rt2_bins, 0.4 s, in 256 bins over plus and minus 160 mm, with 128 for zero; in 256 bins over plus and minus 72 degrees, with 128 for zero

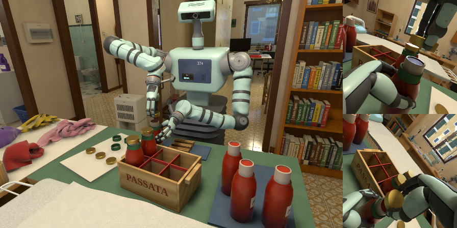R 487 -57 229, 0 0 -100, 99 17 0, 37, tips 13 14 104, 18 65 105, 3 63 105. L 483 -56 127, 55 -71 -43, -79 -61 0, 58, tips 12 -6 105, 17 -76 107, 3 -77 105. Base. Camera 1214 334 534, -86 -37 -36, -38 92 -3

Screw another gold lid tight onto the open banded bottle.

0 127 126 106 126 127 128 185 128 128 128 128 128 128 128 128 128 128 128 128 128 128 128 119 128 128 128 128 128 128 128 128 128 128 128 128
